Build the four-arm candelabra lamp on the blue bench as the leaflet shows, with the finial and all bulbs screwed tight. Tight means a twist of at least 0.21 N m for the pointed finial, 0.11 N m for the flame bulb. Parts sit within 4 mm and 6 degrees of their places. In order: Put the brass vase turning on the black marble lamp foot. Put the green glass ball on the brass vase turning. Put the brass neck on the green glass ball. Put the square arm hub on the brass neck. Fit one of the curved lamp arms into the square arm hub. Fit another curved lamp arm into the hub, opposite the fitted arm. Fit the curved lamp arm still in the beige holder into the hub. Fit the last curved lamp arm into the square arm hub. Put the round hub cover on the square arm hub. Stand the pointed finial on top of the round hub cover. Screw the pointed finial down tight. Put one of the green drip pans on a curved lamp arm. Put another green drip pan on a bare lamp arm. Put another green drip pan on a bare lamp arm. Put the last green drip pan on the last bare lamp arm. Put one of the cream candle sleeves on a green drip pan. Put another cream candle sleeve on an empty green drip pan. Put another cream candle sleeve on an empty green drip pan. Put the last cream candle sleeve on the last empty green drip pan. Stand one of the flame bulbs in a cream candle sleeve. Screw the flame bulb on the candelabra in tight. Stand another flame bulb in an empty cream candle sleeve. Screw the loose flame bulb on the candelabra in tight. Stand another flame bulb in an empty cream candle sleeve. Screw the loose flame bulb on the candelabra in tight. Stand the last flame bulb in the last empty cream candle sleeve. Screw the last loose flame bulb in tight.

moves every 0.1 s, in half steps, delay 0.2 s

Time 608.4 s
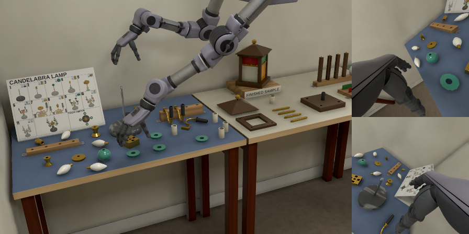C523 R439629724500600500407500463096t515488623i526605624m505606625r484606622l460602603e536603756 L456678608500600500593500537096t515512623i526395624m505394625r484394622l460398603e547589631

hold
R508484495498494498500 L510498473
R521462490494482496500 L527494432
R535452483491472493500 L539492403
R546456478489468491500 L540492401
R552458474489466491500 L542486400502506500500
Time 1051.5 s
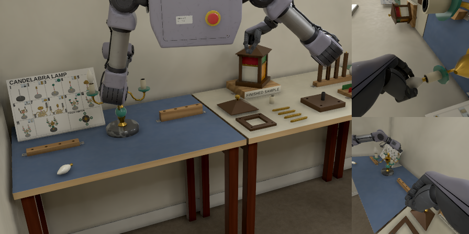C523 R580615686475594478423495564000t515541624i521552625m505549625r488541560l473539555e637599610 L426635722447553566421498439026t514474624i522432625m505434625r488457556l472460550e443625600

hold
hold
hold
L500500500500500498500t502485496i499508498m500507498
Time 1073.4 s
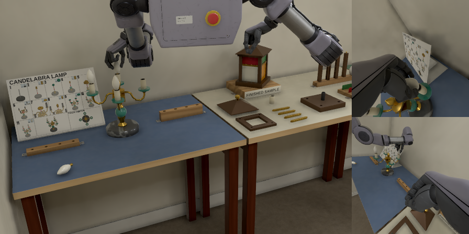C523 R580615686475594478423495564000t515541624i521552625m505549625r488541560l473539555e637599610 L425636724500600500598500520027t516475624i522433625m505433625r489460565l473462559e465607650

L502500498500610500500m500509497r500500497l500500498
L500500500500614500500l500500498
L500502500502614500500r500500497l500500498
L500502498502614500500r500499497l500499498
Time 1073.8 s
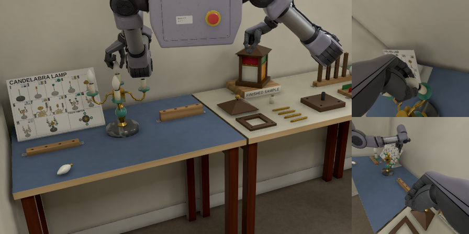C523 R580615686475594478423495564000t515541624i521552625m505549625r488541560l473539555e637599610 L426636724500600499590500456025t516473624i522434625m505433625r489460561l473462556e461616636

L500500498502616500500
L500500498500614498500r500499498l500499498
L500500498500614498500
L500500500500614498500m500508497r500499498l500499498
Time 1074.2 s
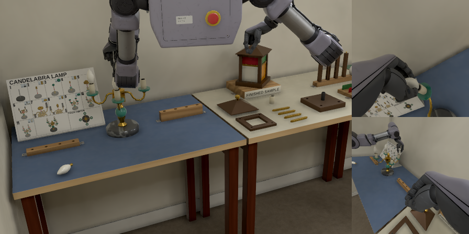C523 R580615686475594478423495564000t515541624i521552625m505549625r488541560l473539555e637599610 L426636723499600500529500404025t516474624i522435625m505434625r488459558l473462553e444619626

L498500500500612498500
L498500500500612496500
L498500500500614496500
L498500500500614496500
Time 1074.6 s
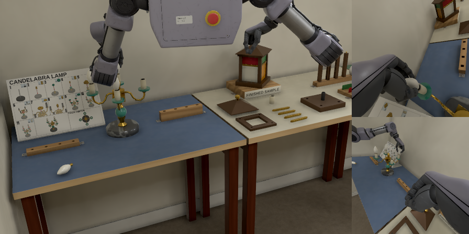C523 R580615686475594478423495564000t515541624i521552625m505549625r488541560l473539555e637599610 L426636723498600500450499413025t516474624i522435625m505434625r488458556l472461551e426610629

L498500500500614498500
L498500500500606498500
L500498500498570498500
L502498502498528498500
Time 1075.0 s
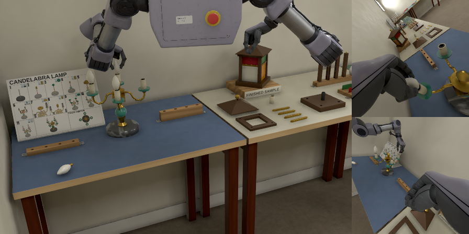C523 R580615686475594478423495564000t515541624i521552625m505549625r488541560l473539555e637599610 L426636723499600501403499477025t516474624i522434625m505434625r488458556l472461551e427599647

hold
Lt498486497r500499500l500499500
Lt499490497i500504499m500506498
Lt500496499i500501499m500502499r500501500
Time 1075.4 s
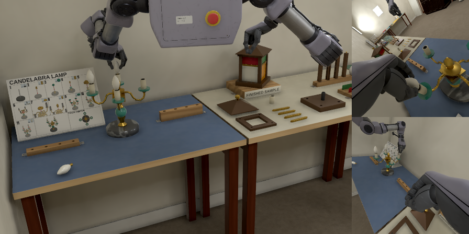C523 R580615686475594478423495564000t515541624i521552625m505549625r488541560l473539555e637599610 L426636723500600501400500498025t516474624i522434625m505434625r488458556l472460551e428596651

L498500502500496500500t501500500i500499500m500499500r500501500l500501500
L498500502500492500500t500501500
L498498502498482500500i500499500
L500500502498450500500t500501500m500499500
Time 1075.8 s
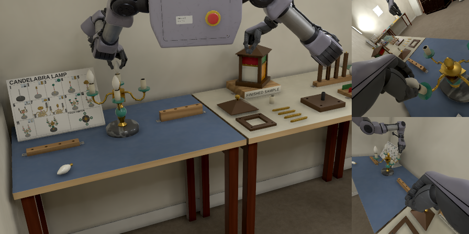C523 R580615686475594478423495564000t515541624i521552625m505549625r488541560l473539555e637599610 L426636723500600501400500497027t517475624i522433625m505432625r488458556l472460551e428596651

L500500500500416500500t500503500i500498500m500497500
L500502498500400500500t500505500i500496500m500496500
L500500498500398498500t500504500i500496500
L502500502502398498500t500501500m500498500r500500501l500500501
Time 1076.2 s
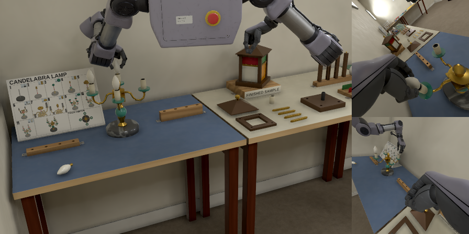C523 R580615686475594478423495564000t515541624i521552625m505549625r488541560l473539555e637599610 L425636723499600500410499455032t516477624i522431625m505430625r488458556l472461551e424605637

L502502500502396500500t499500500m500498500r500501505l500501504
L502502500502398500500l501502505
L502500502500398500500r500501505l500502505
L500500502500396500500i500499501r500501505l500501504
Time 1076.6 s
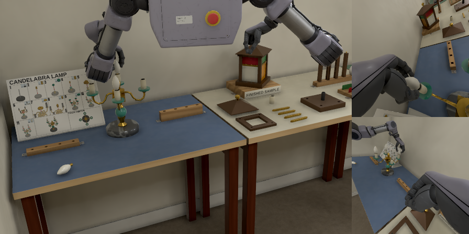C523 R580615686475594478423495564000t515541624i521552625m505549625r488541560l473539555e637599610 L426636723500600500472500404037t516479624i523427625m505427625r488459560l473462554e430614626

L500500502500396502500r500501505l500500503
L500500500500396502500
L502500502498396502500
L500500502498396502500l500500501
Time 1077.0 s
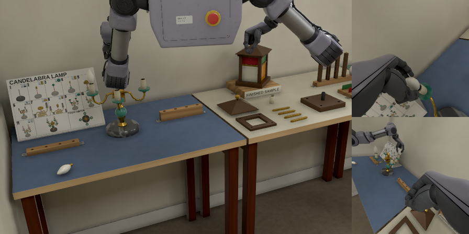C523 R580615686475594478423495564000t515541624i521552625m505549625r488541560l473539555e637599610 L425636723501600500536500407038t515480624i523426626m505426625r489460565l473463558e450619628

L500500502498396502500
L500500500498396502500
L502500502498396502500
L500500500498394500500
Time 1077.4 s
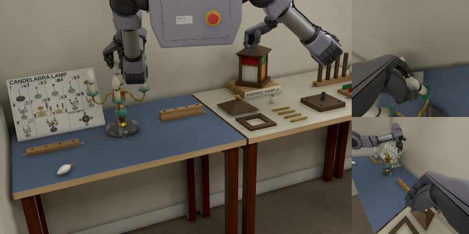C523 R580615686475594478423495564000t515541624i521552625m505549625r488541560l473539555e637599610 L425636723501600501590500456038t515480624i523426626m505426625r489460566l473463559e463615639

L500498500498404500500
L500498500498438502500
L500498500498476502500
hold
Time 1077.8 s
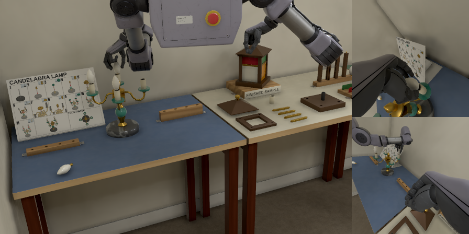C523 R580615686475594478423495564000t515541624i521552625m505549625r488541560l473539555e637599610 L425636724500600501597499525038t515480624i523426626m505426625r489460566l473463560e464605652

hold
Lt500499501i500503500m500502500
Lt500496501i499506500m500505500
L500500500500502500500t500495500i499506500m500505500
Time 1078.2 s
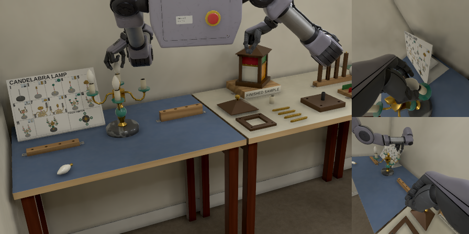C523 R580615686475594478423495564000t515541624i521552625m505549625r488541560l473539555e637599610 L425636724500600500596500529038t515479624i523426626m505426625r489460566l473463560e464605652

Lt499494500i499507500m500505500
L500500500500504500500t500498500i500502500
L500500500500506500500t500493498i500503499m500502499l500500499
L500502500500514500500t501485496i500506498m500505498r500500497l500500498
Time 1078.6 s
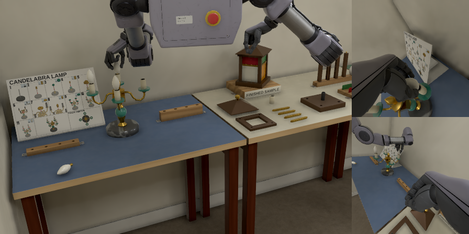C523 R580615686475594478423495564000t515541624i521552625m505549625r488541560l473539555e637599610 L425636724500600500596500528028t515476625i522434626m505432626r489460566l473463560e464605652

L500502500500528500500t502478493i499510496m500508496l500500497
L500500500500560500500i499510497m500509497r500500497
L502500500500588500500t502479494i499511497m500510497r500500497l500500498
L502500498500604500500l500500498
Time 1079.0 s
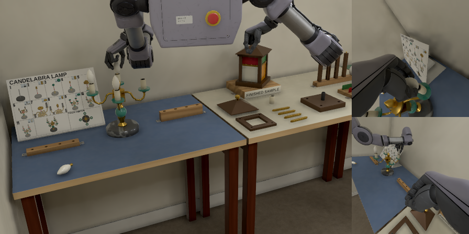C523 R580615686475594478423495564000t515541624i521552625m505549625r488541560l473539555e637599610 L425636724500600500599500512025t515473624i522434625m505433625r489460563l473463557e465609647

L500500500500608500500r500500497l500500498
L500500500500606500500r500499497l500500498
L500500498502608500500
L500500498502608500500t501479494r500499498l500499498
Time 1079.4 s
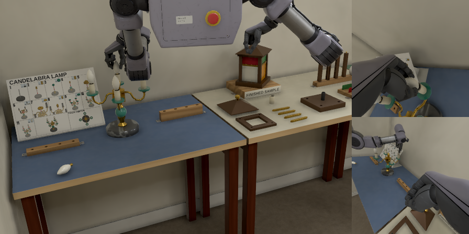C523 R580615686475594478423495564000t515541624i521552625m505549625r488541560l473539555e637599610 L426636724500600499581500442024t516473624i522435625m505434625r489460560l473463555e459618633

L500500500500608498500
L500500500500610498500r500499498l500499498
L500500500502606498500
L500500498502608498500
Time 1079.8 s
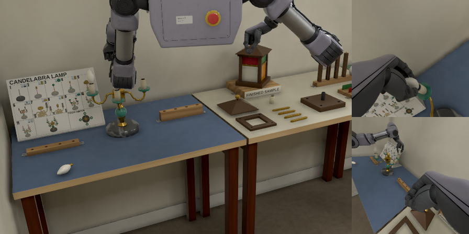C523 R580615686475594478423495564000t515541624i521552625m505549625r488541560l473539555e637599610 L426636723499600499517499402024t515474624i522435625m505434625r488459557l473462553e440618626

L498500500500604498500r500499499l500499499
L498500500500574496500
L498498500500546496500
L500498500500520498500
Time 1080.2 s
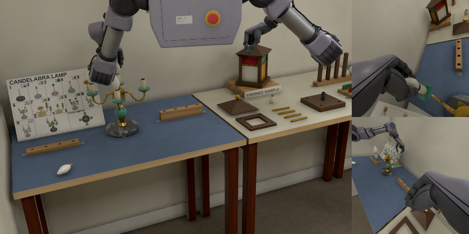C523 R580615686475594478423495564000t515541624i521552625m505549625r488541560l473539555e637599610 L426636723499600500446499416024t517474624i522435625m505434625r488457556l473461551e425611629

Lt497480494l500499500
L500500500
hold
L498500500500506500500t496481494m500507497
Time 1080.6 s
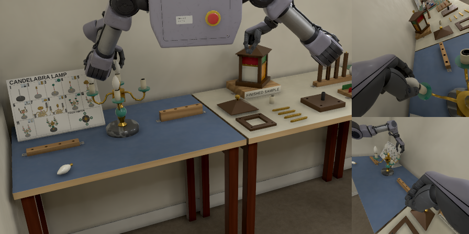C523 R580615686475594478423495564000t515541624i521552625m505549625r488541560l473539555e637599610 L426636723500600500436500423024t518473624i522434625m505434625r488457555l472460551e424610630

L498500500500524500500
L498500500500540500500
L500500500500532500500
Lt495480494m500509497
